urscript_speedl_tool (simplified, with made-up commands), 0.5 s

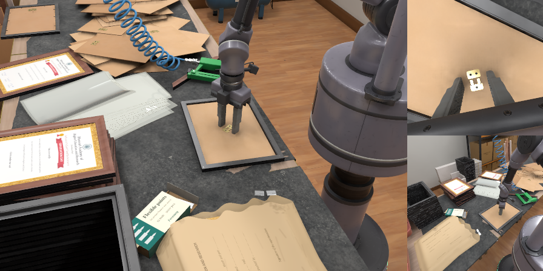R 88 782 1050, 0 100 0, 75 0 -66, 42. Camera 802, 1 62 79, 100 -2 0

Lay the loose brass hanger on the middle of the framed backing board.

speedl(in_tool([0.000, 0.000, -0.030, 0.00, 0.00, 0.00]), a=5)
rq_move(135)
